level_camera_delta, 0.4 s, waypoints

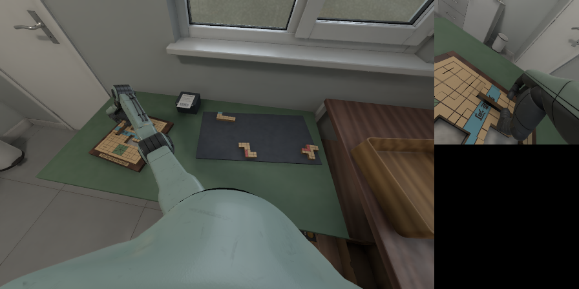R -537 621 579, -1 100 1, -94 -1 34, 11, tips 23 35 128, 23 77 130, 8 54 76, -14 51 67. Base. Camera 662, 0 82 57, 100 0 0

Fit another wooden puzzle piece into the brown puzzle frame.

R500511500500499500489t501511496i502488494m500500500r500500500 B500500500
